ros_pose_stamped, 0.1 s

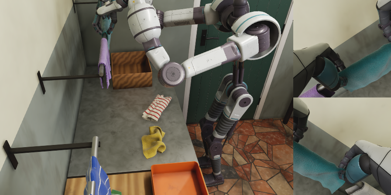R 760 -133 1403, 18 0 -98, 98 0 18, 4, tips 21 51 151, 29 75 154, 6 76 153. L 765 60 1392, 16 0 -99, -99 -1 -16, 19, tips 21 -39 152, 30 -79 155, 6 -79 154. Base. Camera 666 1351 1913, -7 -79 -60, -100 10 -1
right_pose: {position: {x: 0.7600, y: -0.1329, z: 1.4029}, orientation: {x: 0.704, y: 0.704, z: 0.062, w: 0.064}}
right_gripper: {position: 0.0041}
right_thumb: {thumb_x: 0.0212, thumb_y: 0.0510, thumb_z: 0.1513}
right_index: {index_x: 0.0292, index_y: 0.0747, index_z: 0.1541}
right_middle: {middle_x: 0.0057, middle_y: 0.0763, middle_z: 0.1531}
left_pose: {position: {x: 0.7649, y: 0.0596, z: 1.3923}, orientation: {x: -0.707, y: 0.702, z: -0.057, w: 0.058}}
left_gripper: {position: 0.0194}
left_thumb: {thumb_x: 0.0214, thumb_y: -0.0389, thumb_z: 0.1524}
left_index: {index_x: 0.0303, index_y: -0.0786, index_z: 0.1549}
left_middle: {middle_x: 0.0057, middle_y: -0.0788, middle_z: 0.1541}
base: {forward: 0.0000, left: 0.0000, turn_left: 0.000}

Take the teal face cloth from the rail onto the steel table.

right_pose: {position: {x: 0.7608, y: -0.1340, z: 1.4003}, orientation: {x: 0.705, y: 0.704, z: 0.060, w: 0.063}}
right_gripper: {position: 0.0004}
right_thumb: {thumb_x: 0.0234, thumb_y: 0.0627, thumb_z: 0.1468}
right_index: {index_x: 0.0290, index_y: 0.0637, index_z: 0.1504}
right_middle: {middle_x: 0.0060, middle_y: 0.0738, middle_z: 0.1525}
left_pose: {position: {x: 0.7650, y: 0.0590, z: 1.3948}, orientation: {x: -0.707, y: 0.702, z: -0.057, w: 0.059}}
left_gripper: {position: 0.0031}
left_thumb: {thumb_x: 0.0225, thumb_y: -0.0539, thumb_z: 0.1483}
left_index: {index_x: 0.0299, index_y: -0.0662, index_z: 0.1513}
left_middle: {middle_x: 0.0059, middle_y: -0.0735, middle_z: 0.1521}
base: {forward: 0.0002, left: 0.0000, turn_left: 0.000}
